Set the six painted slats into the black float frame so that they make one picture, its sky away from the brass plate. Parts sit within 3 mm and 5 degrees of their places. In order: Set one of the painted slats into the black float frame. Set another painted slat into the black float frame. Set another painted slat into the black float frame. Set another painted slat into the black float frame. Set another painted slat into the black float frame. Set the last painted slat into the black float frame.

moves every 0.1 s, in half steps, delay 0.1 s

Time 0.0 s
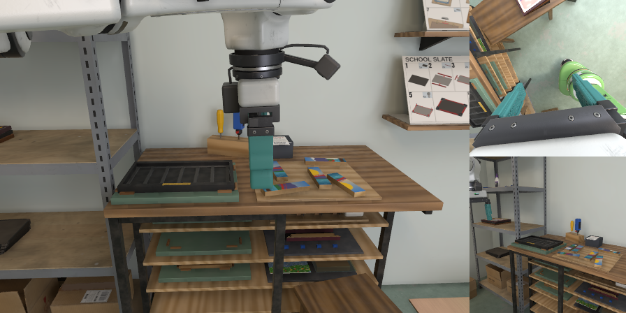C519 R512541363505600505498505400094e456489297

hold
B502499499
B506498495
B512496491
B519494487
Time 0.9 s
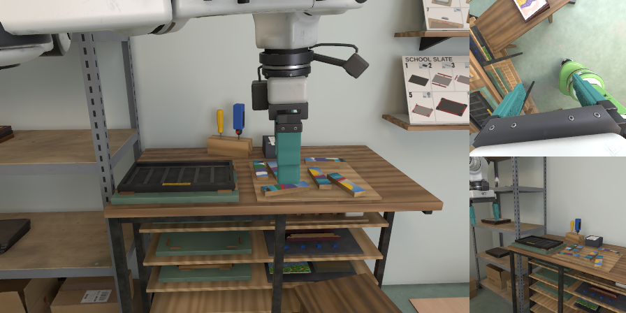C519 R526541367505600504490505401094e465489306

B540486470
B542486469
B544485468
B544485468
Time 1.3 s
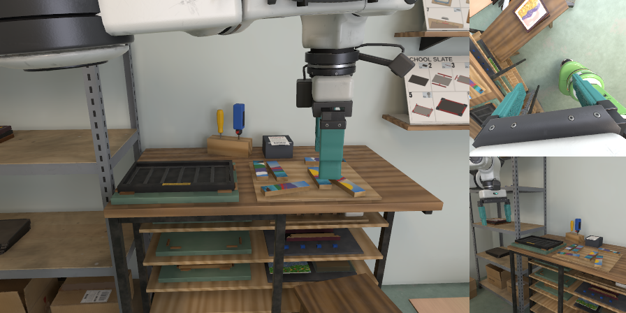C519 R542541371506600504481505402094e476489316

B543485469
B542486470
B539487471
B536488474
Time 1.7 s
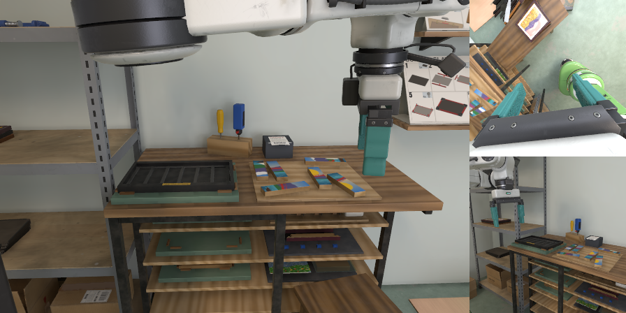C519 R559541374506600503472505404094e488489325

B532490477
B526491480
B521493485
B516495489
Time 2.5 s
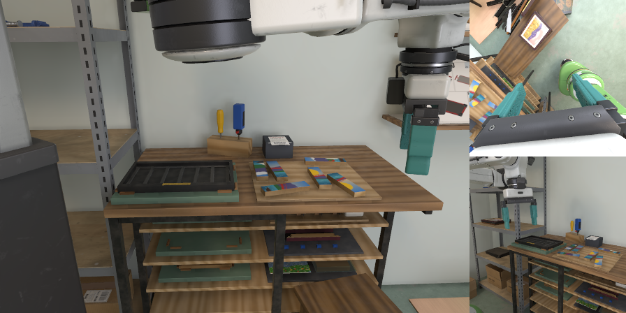C519 R572541374506600503465505407094e497489331

hold
R500504500
R500518500e500518500
R500534500e500534500
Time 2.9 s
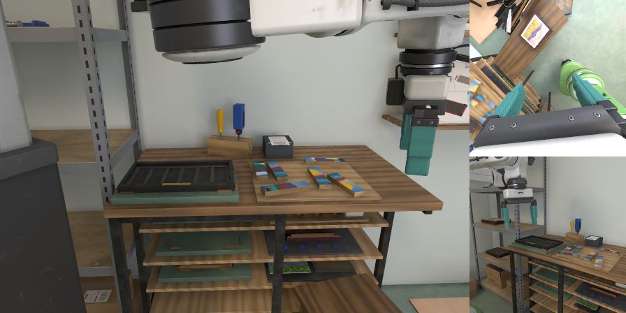C519 R572543374506600503465505407094e497491331

R500546500e500544500
R500548500e500546500
R500546500e500546500
R500544500e500544500
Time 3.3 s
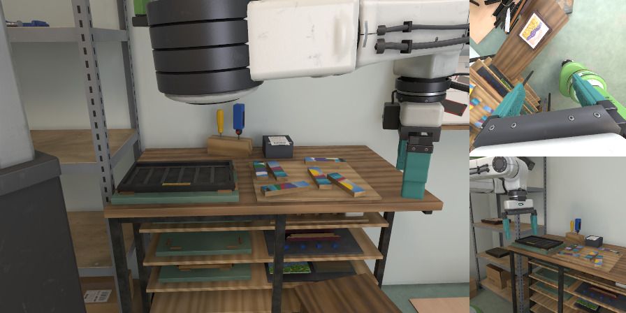C519 R572553374506600503465505407094e497500331

R500540500e500540500
R500536500e500536500
R497534500e500534500
R497536500e500538500
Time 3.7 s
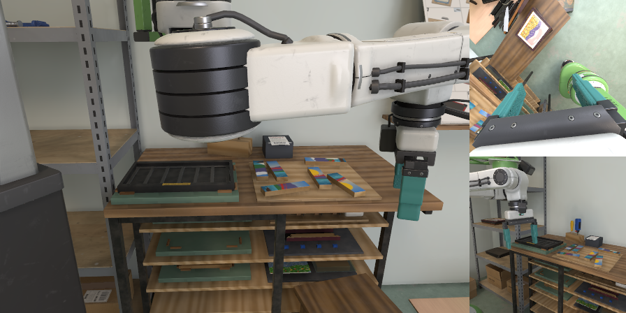C519 R572562374506600503465505407094e497509331

R500530500e501536498
R500516500e500520500
Re500506500
hold
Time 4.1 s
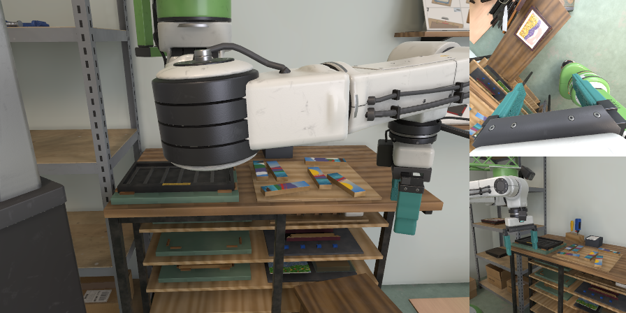C519 R572566374506600503465505407094e497513331

hold
R500500500
R500500500500500500466
R504502511498494499500
R508506528500486497500
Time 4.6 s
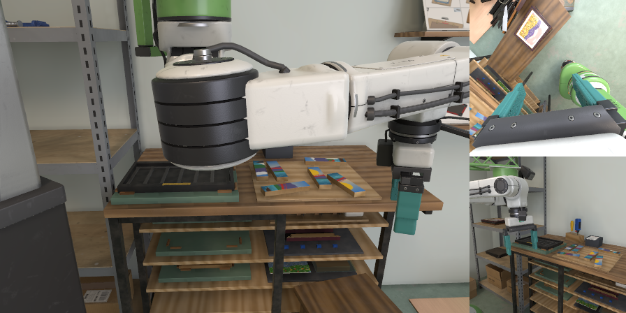C519 R572566375507600502466505406094e498513331

R513510547498476496500
R514512564495468493500
R520514582495460490500
R524518596496452489500
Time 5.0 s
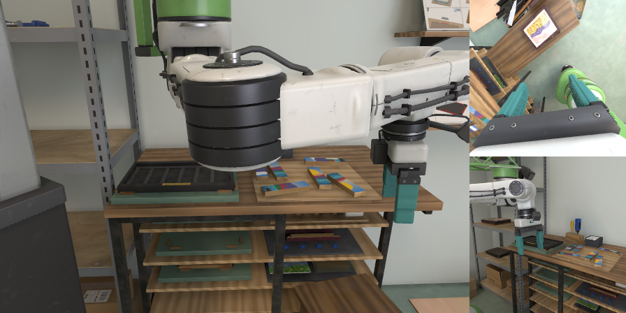C519 R576568388511599502488503401072e507514333

R526520603498448487500
R526522606500446487500
R525520607500446487500
R523520609500446487500
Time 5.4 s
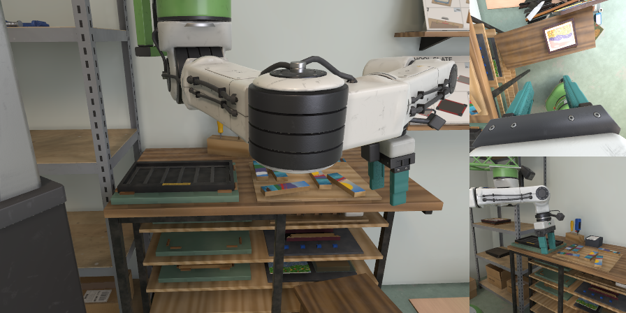C519 R581573410518598506528501404060e523517339

R523520609503446487500e572528542
R523520609506446490500e566534543
R525520610509446489500
R524520612509448489500
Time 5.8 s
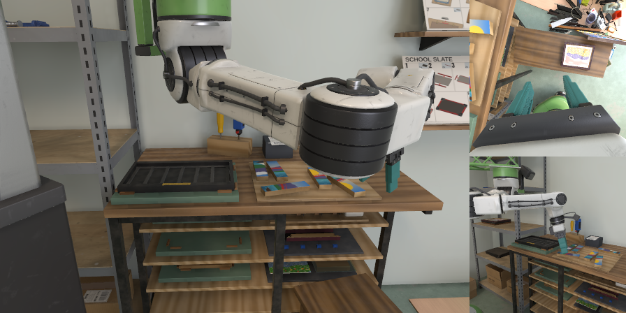C519 R587577434522596518563500423060e539523349

R522518610511448491500
R521520609511446493500
R521520609511446493500
R519520610511446493500
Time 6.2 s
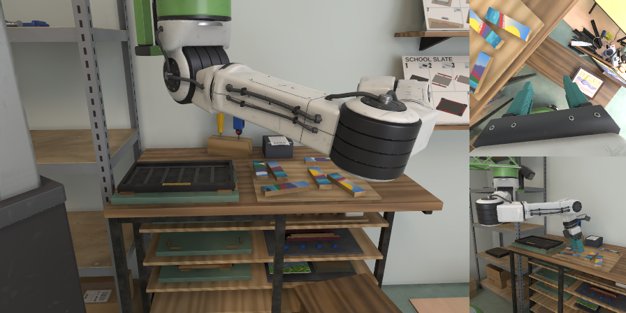C519 R591581454518594530586500449060e548528358

R519518610512446495500
R518518609514446496500
R519518608515448497500
R519520608514448499500
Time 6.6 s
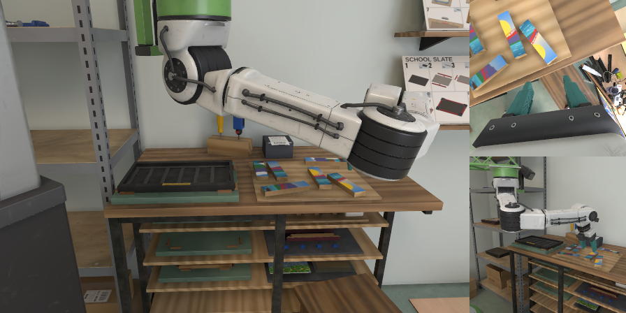C519 R595585478506590543599500487060e560534374

R517522604513450500500
R514522595512454502500
R509526576510464501500
R504532558506478500500
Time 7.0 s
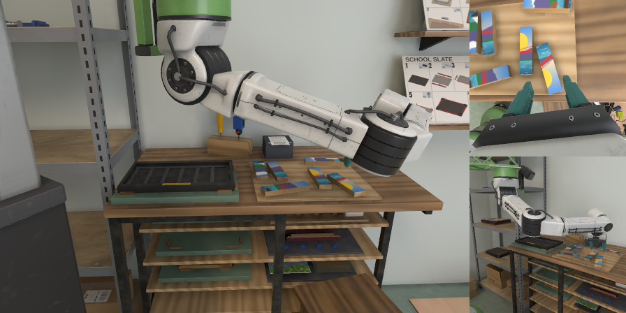C519 R598591501487586550597500525060e568542398

R500530537503488500500
R499522520
R499512507
R499506502
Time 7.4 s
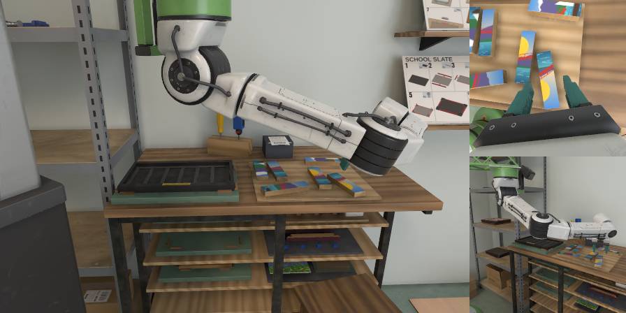C519 R598596507484585550595500531060e569545404

R500500500
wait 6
R501498498
hold
hold
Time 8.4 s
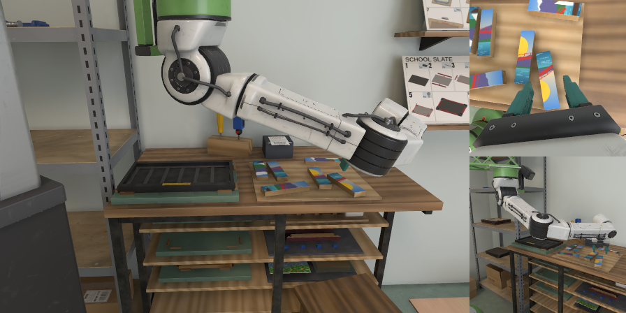C519 R598596506484585550595500530060e569545404

hold
R495524506
R491546511502498501500
R489554517
R490548518
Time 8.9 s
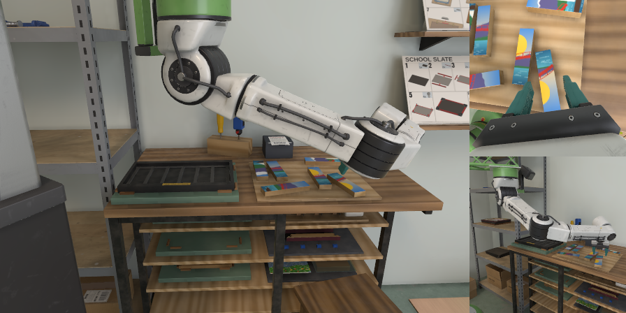C519 R597602508483585551595500531060e568549406

R491540516
R494532513498500499460
R497520510498500499460
R496512507500500500460
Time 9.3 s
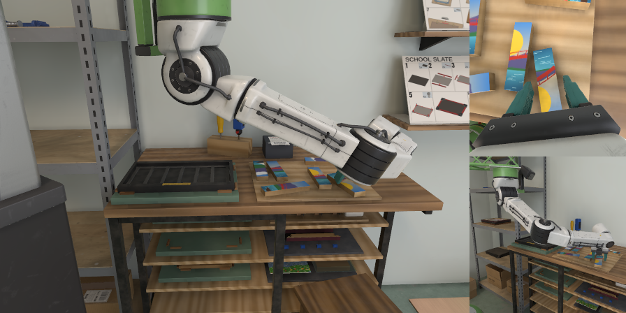C519 R596610511483585550595500531060e567552409

R500506503
R500502500500500500460
R500498500500500500460
R500498500500500500490
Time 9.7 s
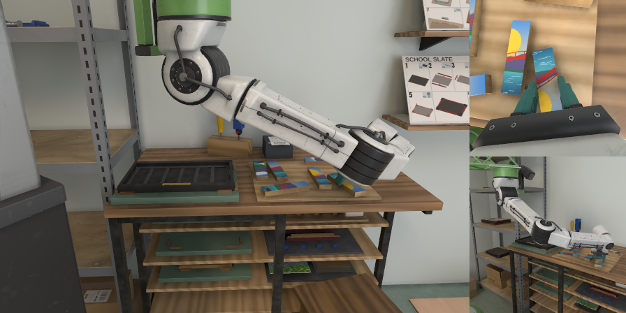C519 R596612512483585550595500531041e567553410

R500498500500500500490
R500498500500500500490
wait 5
R498482499
R498460499
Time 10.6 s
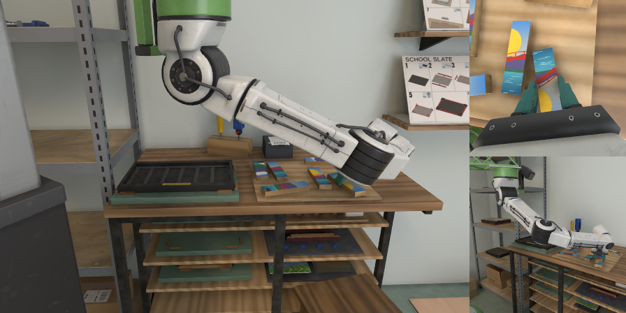C519 R595610512483585550595500531041e567552410

R496436499500498500500e509476489
R484422500500492500500
R451430503500478500500
R417448503500464500500
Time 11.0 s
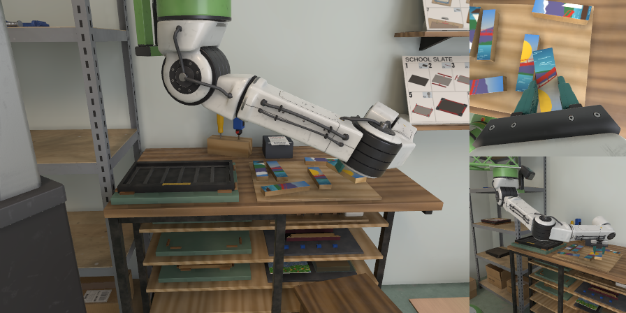C519 R591596512480585549593500538041e569546408

R394474505500454500500
R387490504502450501500
R382498503500448503500
R384498501499448502500
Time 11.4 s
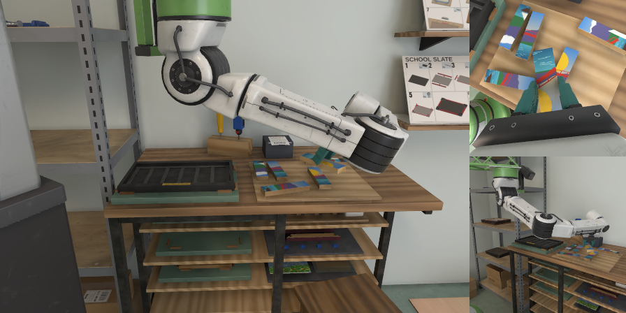C519 R567593513464585539574500568041e570546410

R384498501500448500500
R384500501500448500500
R387498501500448500500
R387498501499448502500
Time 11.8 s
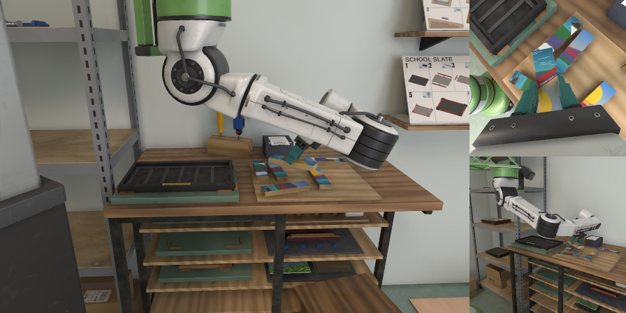C519 R543593514453585523543500590041e570546418

R387498501499450502500
R388498500500450500500
R389498498500448500500
R391498499500448500500
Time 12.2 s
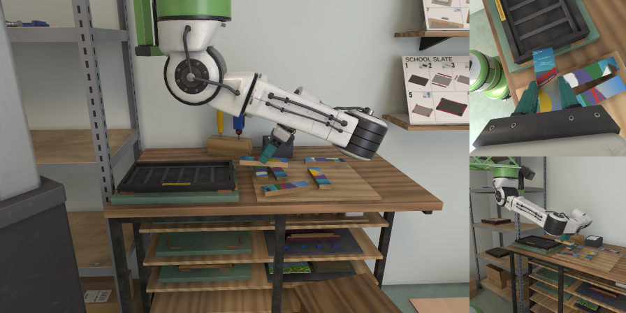C519 R519592514447585503506500600041e570546432

R391498502500450500500
R391498499500450500500
R391498499500448503500e467508598
R392498501500448503500
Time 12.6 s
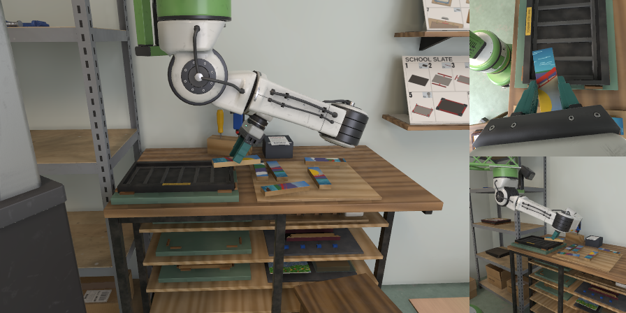C519 R498592514450585486473500596041e567546447

R392498501500450500500
R394498502500450500500
R394498502500450500500
R394498502500450500500
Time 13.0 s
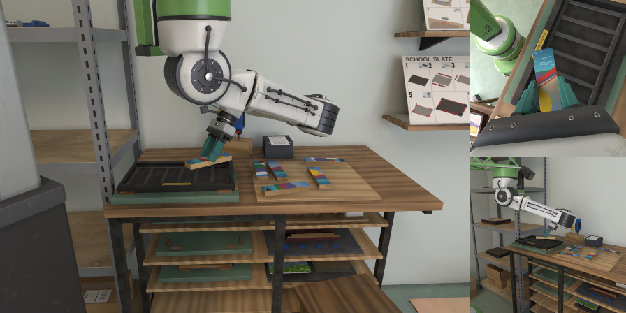C519 R475592514458585467439500579041e557546470

R394498502502450501500
R395498503502450501500
R397498505500450500500
R397498505500450500500
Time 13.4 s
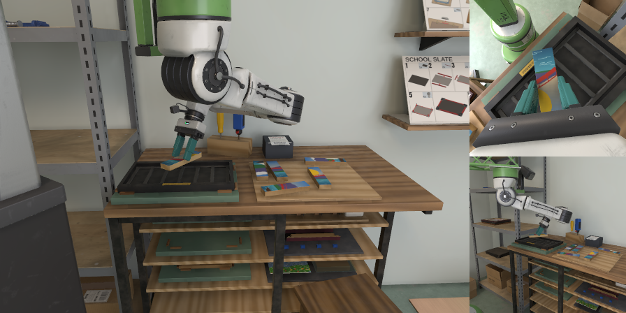C519 R453592515473585454414500551041e539544492

R397498505502450501500
R398498503502450501500
R404502505501452498500
R414508506501458498500
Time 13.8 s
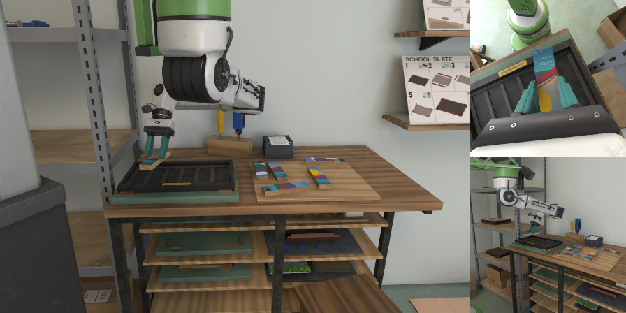C519 R428592517494585447401500512041e505539510

R436520504502470501500
R462530502502482501500
R486532501500492500500
R497528500
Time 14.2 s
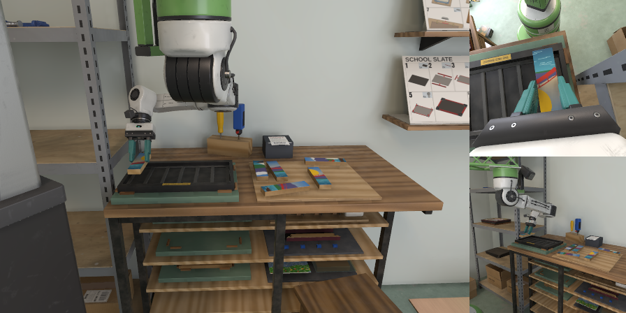C519 R419597517503585447400500495041e491539512

R500520500
R498512499
hold
R500500500
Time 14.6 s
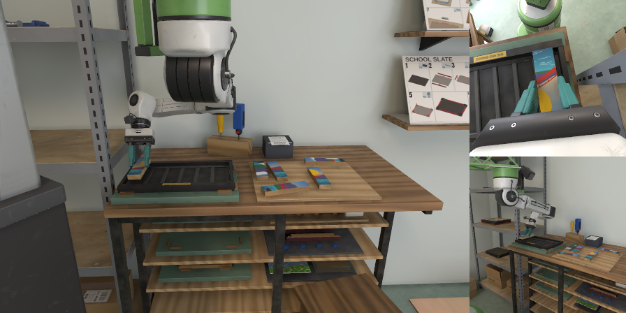C519 R419601517502585447400500496041e491541512

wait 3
R498506499500498500500
R497514500
R498518499
R500518500
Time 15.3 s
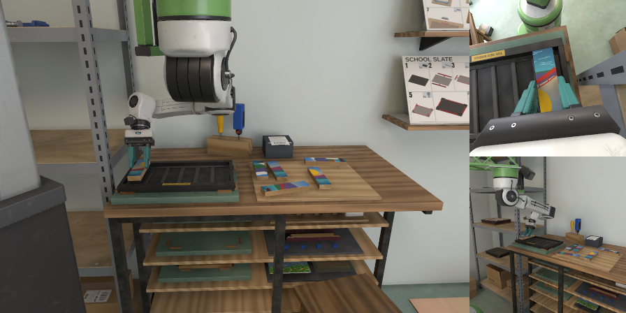C519 R418603517503585447400500495041e490542512

R500518500
R500516500
R500512500
R500506500
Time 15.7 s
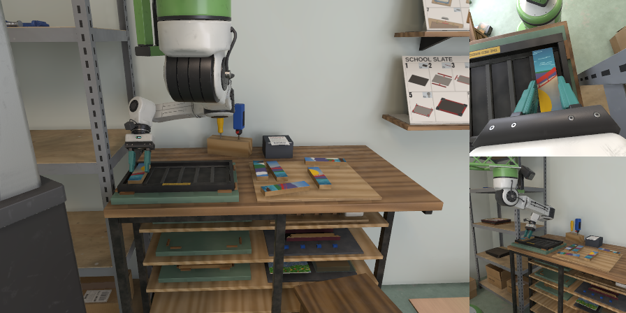C519 R418606517503585447400500495041e489544511

hold
R500504497
hold
hold
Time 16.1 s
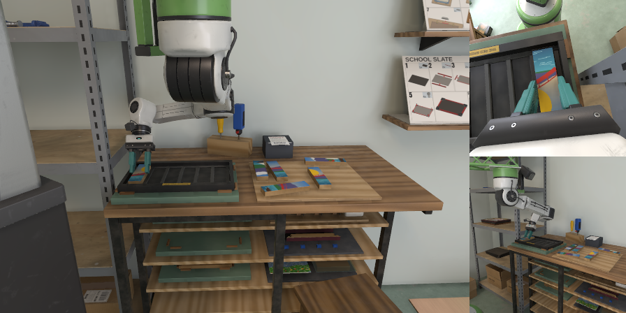C519 R418606517503584446400500495041e489544511

R500498500500500500500
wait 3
R500500500500500500514
R500500500500500500504
R500494500
R500478497503498500500
R503458497503500500500
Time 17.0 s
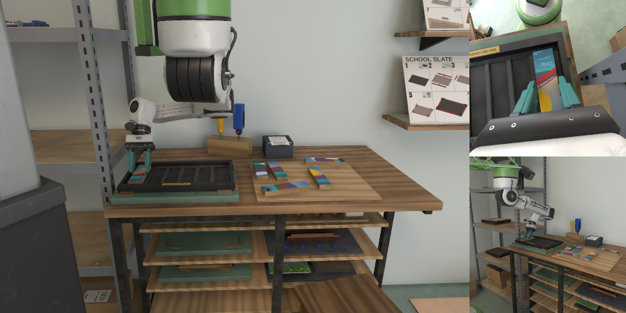C519 R418605517503585447400500495045e489543511

R507438498500504500500
R523430498499514502500
R549436497499530502500
R578454495500546500521
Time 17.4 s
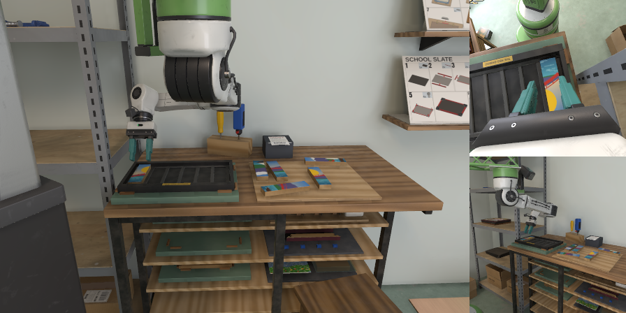C519 R424591517497585447400500506045e500538511

R593476495498558499500
R602494494497562500500
R605500494497564500500
R605500494499564502500
